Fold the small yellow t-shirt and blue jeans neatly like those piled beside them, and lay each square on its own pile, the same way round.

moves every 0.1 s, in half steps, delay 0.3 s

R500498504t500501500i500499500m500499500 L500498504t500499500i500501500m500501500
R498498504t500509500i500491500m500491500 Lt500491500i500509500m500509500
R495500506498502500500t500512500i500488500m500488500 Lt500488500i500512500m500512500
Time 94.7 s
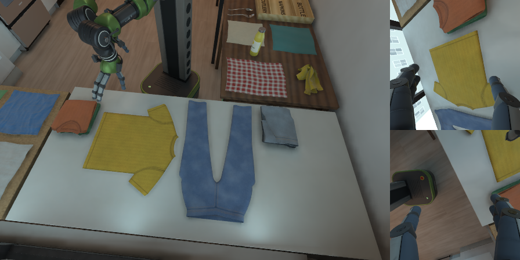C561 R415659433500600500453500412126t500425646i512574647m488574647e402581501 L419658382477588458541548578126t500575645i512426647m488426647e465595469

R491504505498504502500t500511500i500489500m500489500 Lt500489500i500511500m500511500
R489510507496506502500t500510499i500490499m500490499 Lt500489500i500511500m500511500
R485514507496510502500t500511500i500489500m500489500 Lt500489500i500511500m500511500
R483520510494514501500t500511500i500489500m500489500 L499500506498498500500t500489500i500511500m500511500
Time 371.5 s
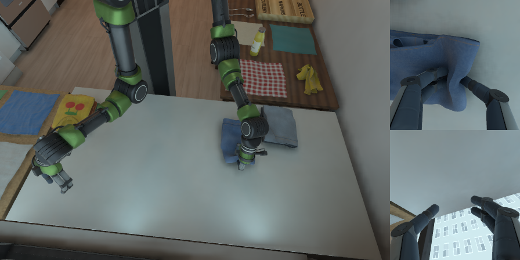C561 R377688293489591461592495462059t500461646i512538647m488537646e442651382 L559704328501598519491519402017t500515641i512481644m488481644e536630417

L499502512510500499500i500507499m500507499
L499504512512500499500t500493498i500507498m500507498
L501504510514500499500t500492497i500508498m500508498
L501504508512500499500
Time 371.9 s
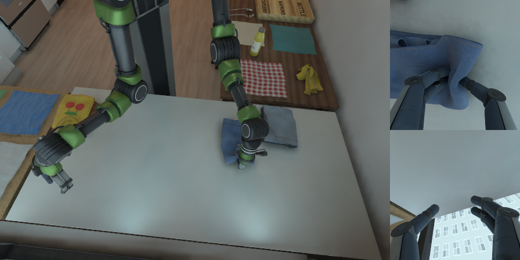C561 R377689293489591461592495462059t500461646i512538647m488537646e442651382 L559704329502597523492523403010t500512642i512485644m488485644e536629415

hold
L499502508504500500500i500508498
Lm500507498
hold
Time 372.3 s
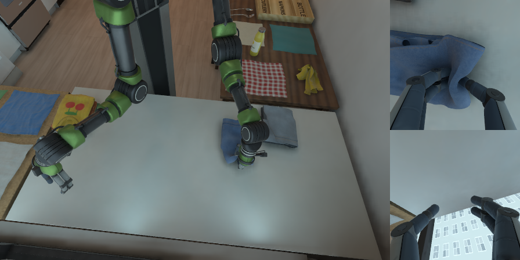C561 R377689293489591461592495462059t500461646i512538647m488537646e442651382 L559704330503595530492530405008t500512642i512486644m488487644e537626411

Lt500491498
Lm500508498
Lt500491497
L499504506t500490496i500509497m500509497
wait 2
L498494504500502500500
L496486502500506500500
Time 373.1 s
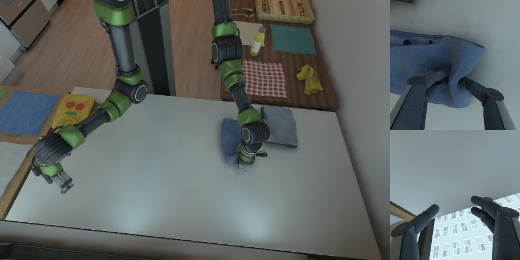C561 R377689293489591461592495462059t500461646i512538647m488537646e442651382 L559704330502595531492531405007t500511643i512487645m488487645e537625411

L492478499500508500500
L488476495500510500500m500509497
L487480493500512500500
L483486492500516500500i500509497
L479490490498520500500
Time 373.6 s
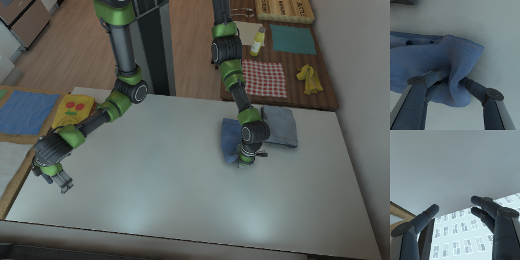C561 R377689293489591461592495462059t500461646i512538647m488537646e442651382 L559702330503595531490531406006t500511643i512487645m488488645e537625411

L475492490498522500500
L473492489498524502500t500490496
L469494489498524502500
L465494491498526502500
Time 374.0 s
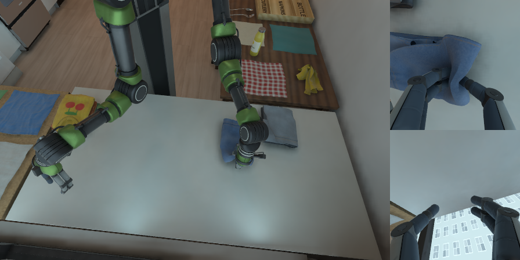C561 R377688293489591461592495462059t500461646i512538647m488537646e442651382 L556700328506595531482531407006t500511643i512487645m488488645e535625410

L463496492498526500500m500509497
L462496494498528500500
L462496498500530500500
L464496501500532500500
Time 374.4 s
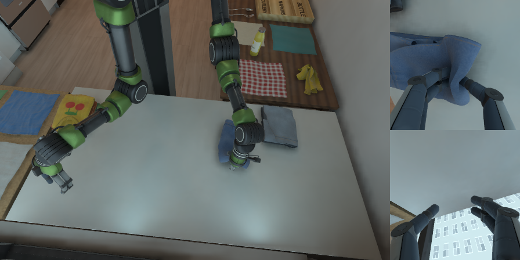C561 R377688293489591461592495462059t500461646i512538647m488537646e442651382 L552699326509595529470530409006t500511643i512487645m488488645e533624409

L464498503502534500500
L462500502502536500500
L463500505502536498500
L464498503502536498500t500489496
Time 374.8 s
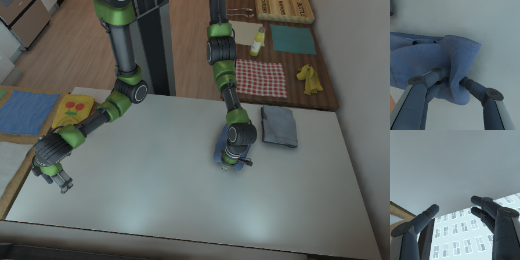C561 R377688293489591461592495462059t500461646i512538647m488537646e442651382 L545699325515595526454530417006t500511643i512487645m488488645e531625409

L465498505502536498500i500510497
L470498503502536500500
L473498506502538500500m500509496
L477498506500540498500t500489495i500511496m500510496
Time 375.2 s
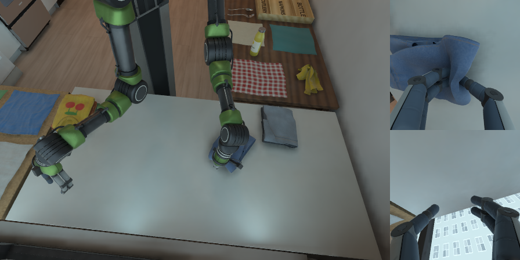C561 R377689293489591461592495462059t500461646i512538647m488537646e442651382 L539699325521595524437531429006t500511643i512487645m488488645e528625409

L481498508500542496500
L483498512500542496500
L485498515502542496500
L484498517502542496500
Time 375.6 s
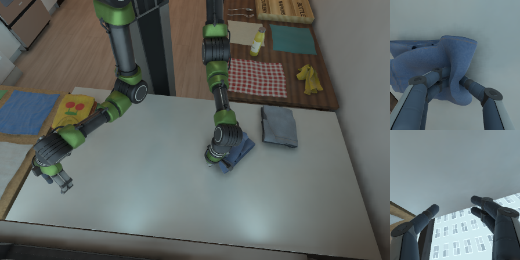C561 R377689293489591461592495462059t500461646i512538647m488537646e442651382 L534699325526595520424533444006t500511643i512487646m488489645e525626409

L486498519503542494500
L490498521501540494500
L492498521500538496500
L492498521500534496500
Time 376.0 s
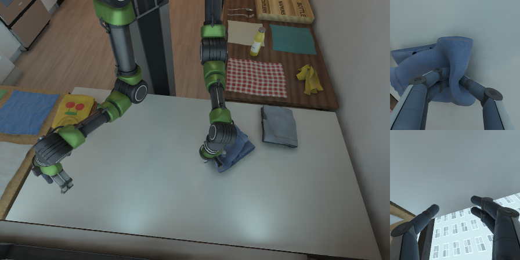C561 R377688293489591461592495462059t500461646i512538647m488537646e442651382 L532699327533594513413535465005t500511643i512487646m488489645e523628412

L494498522500532496500
L496500522502530496500
L498500522502530496500
L498498520502526496500
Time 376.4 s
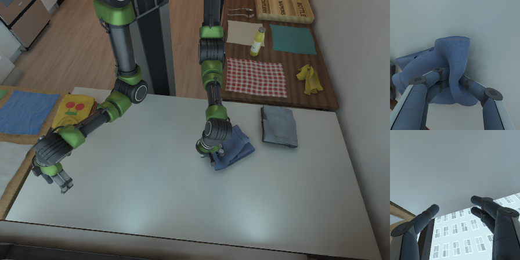C561 R377689293489591461592495462059t500461646i512538647m488537646e442651382 L530699330537593505409538485005t500511643i512487646m488489645e522631416

L498498518500524498500
L499498512
L501500508500508500500
hold
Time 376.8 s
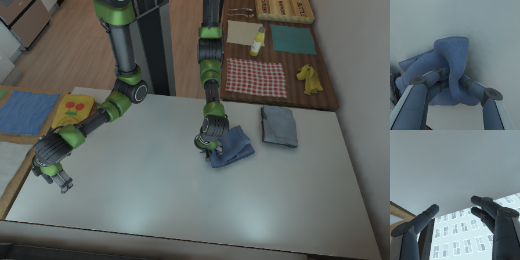C561 R377689293489591461592495462059t500461646i512538647m488537646e442651382 L530699333540592499408540502005t500511643i512487646m488489645e521634419

hold
L500498502
hold
hold
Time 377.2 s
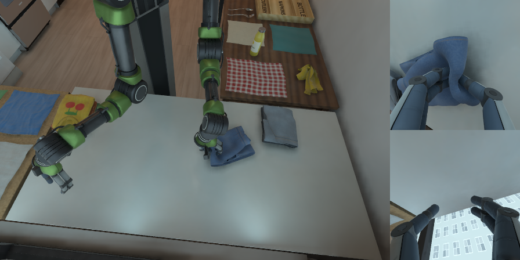C561 R377688293489591461592495462059t500461646i512538647m488537646e442651382 L530699334540592497409540508005t500511643i512487646m488489645e521635421

L500498504498508498500
L499498506498518496500
L499498508499526494500
L501498510497530494500
L501498510497532494500
L501500512497534494500
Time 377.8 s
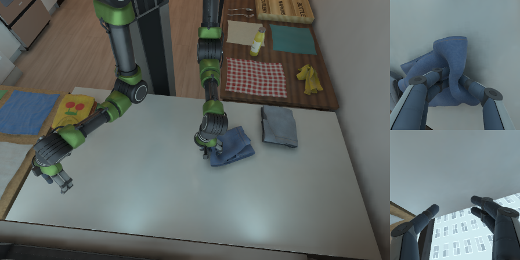C561 R377689293489591461592495462059t500461646i512538647m488537646e442651382 L530699334541591495409541511005t500511643i512487646m488489645e521636422

L501498510497538492500
L501500512497540492500
L501498512497544490500
L501498514497544490500
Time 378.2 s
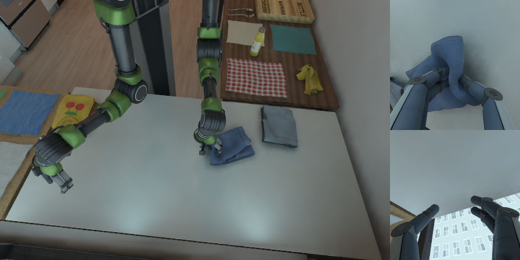C561 R377688293489591461592495462059t500461646i512538647m488537646e442651382 L530699335542590486414545526005t500511643i512487646m488489645e520638425

L503498514497544492500
L505498515495542493500
L511498515493540493500
L513498515493540493500
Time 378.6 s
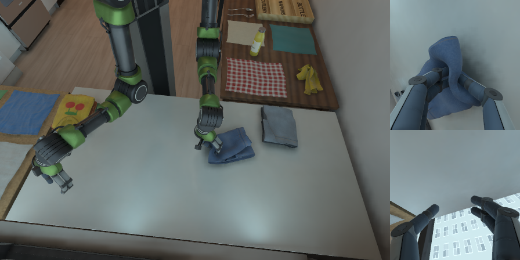C561 R377689293489591461592495462059t500461646i512538647m488537646e442651382 L530699337542587474426550545005t500511643i512487646m488489645e520640430

L517498514493540493500
L519498514492540495500
L523498514492540495500
L527500515490540495500
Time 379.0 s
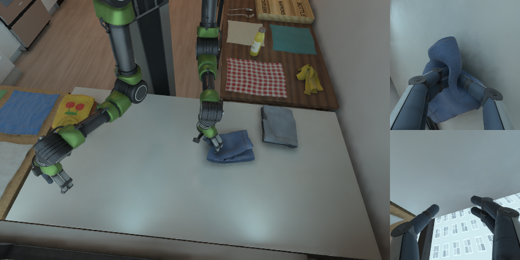C561 R377689293489591461592495462059t500461646i512538647m488537646e442651382 L531698338538585463438553558005t500511643i512487646m488489645e520643436

L529498515491542493500
L529498515493540493500
L529498513495538493500
L529496511494536495500
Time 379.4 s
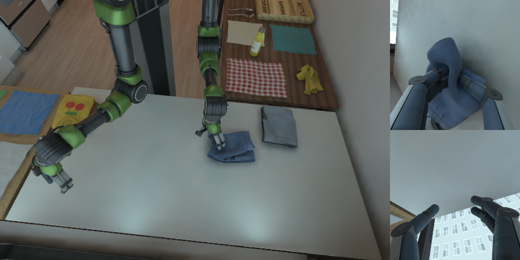C561 R377689293489591461592495462059t500461646i512538647m488537646e442651382 L535698340529581450457558569005t500510643i512487646m488489645e521646442

L529496511496532498500
L529496511496530500500
L529494509498528500500
L531494509498526500500
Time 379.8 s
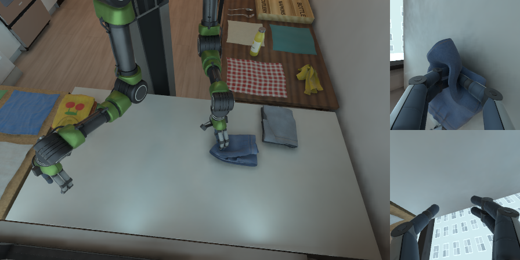C561 R377688293489591461592495462059t500461646i512538647m488537646e442651382 L539698342519578441476562574005t500510643i512487646m488489645e523647447

L531494509498524500500
L533494507498524500500
L531494507500524500500
L531492507500524498500
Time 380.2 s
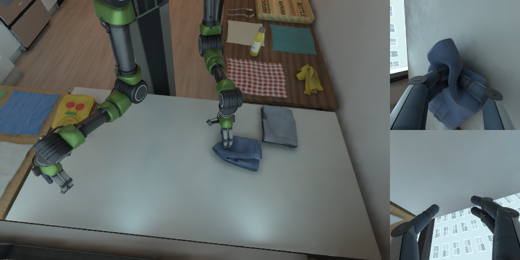C561 R377688293489591461592495462059t500461646i512538647m488537646e442651382 L544697343509578437488563577005t500510643i512487646m488489645e524648449

L531492507500522498500
L529494507498520500500
L528494507498518500500
L526494504498518500500
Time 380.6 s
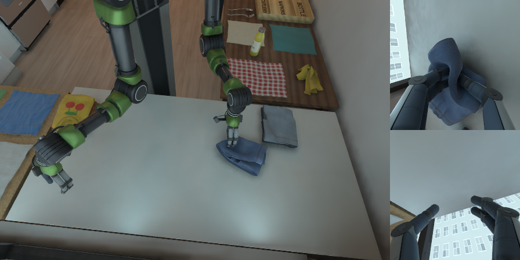C561 R377688293489591461592495462059t500461646i512538647m488537646e442651382 L549696344500577437499563577005t500511643i512488646m488489645e526648449

L524494504498516500500
L522494504500514500500
hold
L508496503
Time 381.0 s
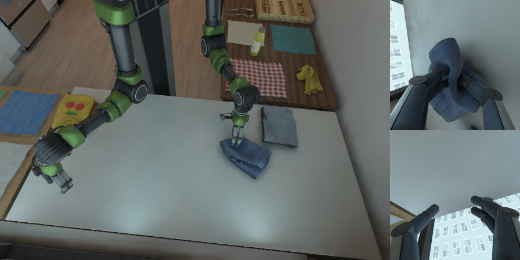C561 R377688293489591461592495462059t500461646i512538647m488537646e442651382 L554696344493577436508564576005t500511643i512488646m488489645e528647448

hold
hold
hold
L500494504498498500500
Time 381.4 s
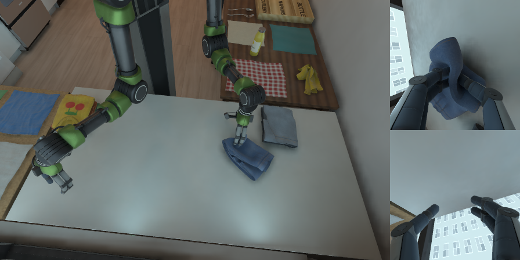C561 R377689293489591461592495462059t500461646i512538647m488537646e442651382 L557695345489577437513564576005t500511643i512488646m488489645e530647447

L499488506496496500500
L499482508496494500500
L497476508496492500500
L497472508496490500500
L497470508494490499500
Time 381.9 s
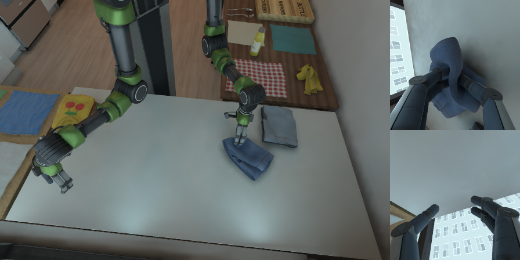C561 R377689293489591461592495462059t500461646i512538647m488537646e442651382 L557694345490576436512565575005t500511643i512488646m488489645e530647447

L499468508494488501500
L499464506494488501500
L504460502494490501500
L506458501492492499500
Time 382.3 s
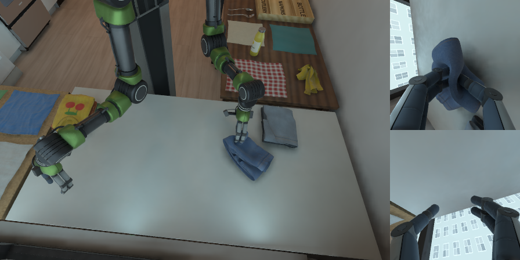C561 R377689293489591461592495462059t500461646i512538647m488537646e442651382 L557690346494575434507566574005t500511643i512488646m488489645e529648449

L514458497492494499500
L521456494492494499500
L525456492492496501500
L529458491492496501500
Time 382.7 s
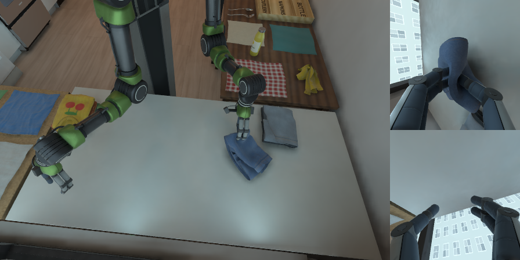C561 R377689293489591461592495462059t500461646i512538647m488537646e442651382 L558683346498572431503569572005t500510643i512488646m488489645e528648451

L531462491
L531466489496500500500
L533470489496502500500
L535472489496504500500
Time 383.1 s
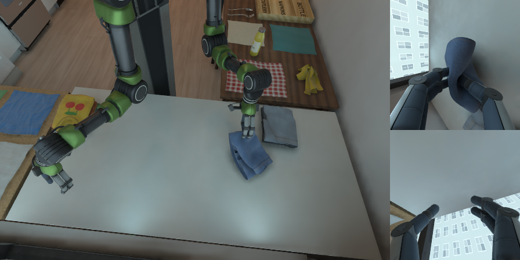C561 R377689293489591461592495462059t500461646i512538647m488537646e442651382 L562676344499569428500572569005t500510643i512488646m488489645e529648449

L537474489498504500500
L537478491498504500500
L535480491498504500500
L531484491
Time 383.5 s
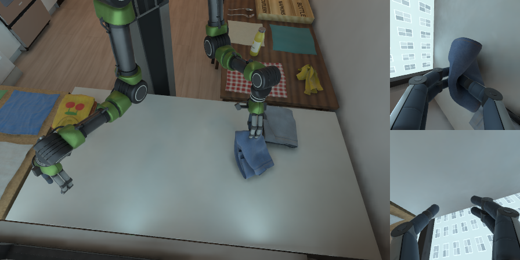C561 R377689293489591461592495462059t500461646i512538647m488537646e442651382 L567671342498568426501574568005t500510643i512488646m488489645e532646446

L529486491
L525490494500502500500
L516492498
hold
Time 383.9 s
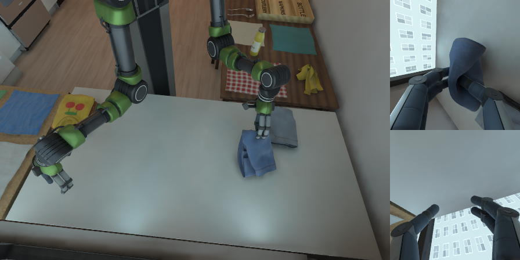C561 R377688293489591461592495462059t500461646i512538647m488537646e442651382 L573668339497567426502574567005t500510643i512488646m488489645e536644442

hold
hold
L506498501498502500500
L512496499
